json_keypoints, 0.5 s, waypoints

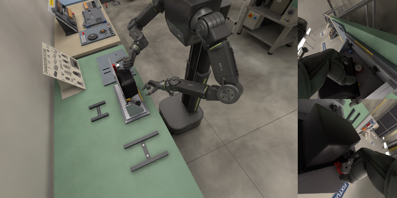R 500 35 1176, 100 0 0, 0 95 -31, 22, tips 13 15 104, 12 64 106, 5 37 63, -9 34 55, -18 33 50. L 404 139 990, 96 9 -27, -7 100 7, 27, tips 13 -12 104, 13 -66 105, 6 -36 63, -8 -34 56, -17 -33 50. Base. Camera 522 691 1701, -13 -56 -82, -92 38 -11
{"right": {"points": [380.1, 35.3, 1175.6, 500.0, 15.0, 1182.6, 500.1, 55.4, 1169.5], "thumb": [12.7, 15.1, 104.4], "index": [12.3, 63.7, 105.7], "middle": [5.2, 36.6, 62.5], "ring": [-8.7, 34.2, 55.0], "little": [-17.6, 33.0, 49.7]}, "left": {"points": [289.4, 129.1, 1022.7, 402.8, 162.6, 991.8, 406.1, 116.2, 988.5], "thumb": [12.6, -12.0, 104.5], "index": [12.5, -66.3, 105.2], "middle": [5.5, -36.1, 62.6], "ring": [-8.4, -33.7, 55.9], "little": [-17.5, -33.0, 50.2]}, "base": [0.0, 0.0, 0.000]}

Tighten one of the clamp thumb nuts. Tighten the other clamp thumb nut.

{"right": {"points": [380.1, 35.3, 1175.6, 500.1, 14.9, 1182.7, 500.2, 55.5, 1169.4], "thumb": [12.6, 14.4, 104.4], "index": [12.2, 64.1, 105.6], "middle": [5.6, 36.4, 62.4], "ring": [-8.7, 34.2, 54.9], "little": [-17.3, 33.1, 49.9]}, "left": {"points": [280.8, 111.1, 963.6, 400.1, 135.4, 975.4, 401.5, 93.3, 955.4], "thumb": [12.5, -11.8, 104.5], "index": [12.0, -66.5, 105.3], "middle": [5.5, -36.0, 62.6], "ring": [-8.5, -34.0, 56.3], "little": [-17.2, -33.0, 50.2]}, "base": [0.0, 0.1, 0.000]}
